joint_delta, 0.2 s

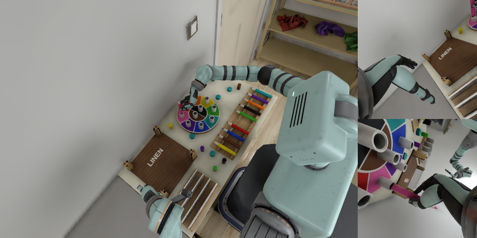R joints 59 44 -38 81 -81 67 26, 603 -68 862, 62 62 -49, -71 71 0, 4, tips 13 28 104, 13 52 105, 6 37 53. L joints -1 94 39 138 112 -96 80, 397 329 1005, 0 0 -100, -100 0 0, 81, tips 13 10 103, 18 -89 104, 3 -90 105. Torso joints 168. Base. Camera 223 294 1684, 37 -32 -87, -80 -59 -12

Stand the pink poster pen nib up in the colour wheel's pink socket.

R495498499497501499493496t500511496i501490497m500500500 B500500500
